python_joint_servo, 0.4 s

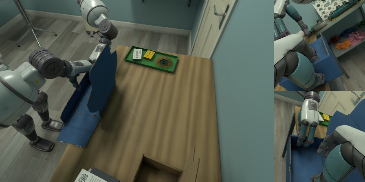R joints 70 40 -60 114 62 -64 7, 620 -5 928, -4 5 -100, 54 84 2, 61, tips 21 17 154, 30 99 155, 6 99 155. L joints 72 55 -73 99 122 -49 -76, 607 127 847, -1 -34 -94, 2 94 -34, 7, tips 21 -45 153, 30 -72 154, 6 -72 153. Torso joints 496. Base. Camera 972 -471 1529, -14 61 -78, 97 23 0
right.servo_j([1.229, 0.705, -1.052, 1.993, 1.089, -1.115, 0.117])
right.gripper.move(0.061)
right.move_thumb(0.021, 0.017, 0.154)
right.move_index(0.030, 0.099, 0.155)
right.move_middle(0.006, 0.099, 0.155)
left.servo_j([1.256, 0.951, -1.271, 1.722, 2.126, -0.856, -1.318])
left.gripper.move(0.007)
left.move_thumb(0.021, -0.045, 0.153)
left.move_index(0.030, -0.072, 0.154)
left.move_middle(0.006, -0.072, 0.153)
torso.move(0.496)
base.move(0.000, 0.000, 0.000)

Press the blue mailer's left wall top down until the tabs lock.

right.servo_j([1.145, 0.637, -0.989, 1.804, 1.468, -0.849, -0.508])
left.servo_j([1.254, 0.951, -1.270, 1.722, 2.129, -0.855, -1.322])
left.gripper.move(0.000)
left.move_thumb(0.022, -0.054, 0.149)
left.move_index(0.030, -0.065, 0.152)
left.move_middle(0.006, -0.067, 0.150)
